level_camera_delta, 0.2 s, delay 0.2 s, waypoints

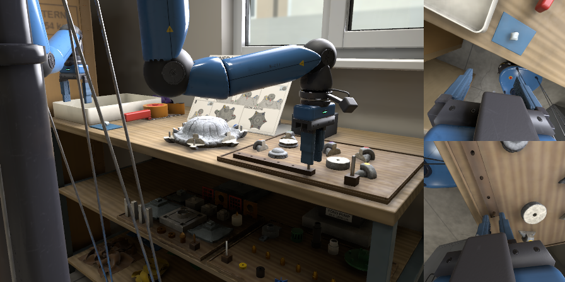R 225 244 775, 0 100 0, 74 0 67, 23. L -491 175 1285, 0 100 0, 90 0 -44, 94. Base. Camera 296, 0 25 97, 100 1 0

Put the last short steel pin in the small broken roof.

R500510500500500500492 L500500500 B500500500
